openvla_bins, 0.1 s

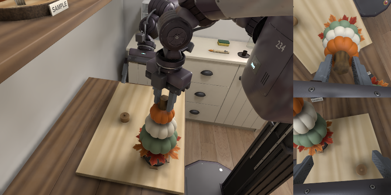R -29 -54 668, -20 98 3, -97 -20 17, 110. L 49 15 510, -4 75 66, 71 48 -51, 36. Camera 649, 5 -75 -66

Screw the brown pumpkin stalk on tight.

128 128 128 128 128 128 255 128 128 128 130 98 102 84
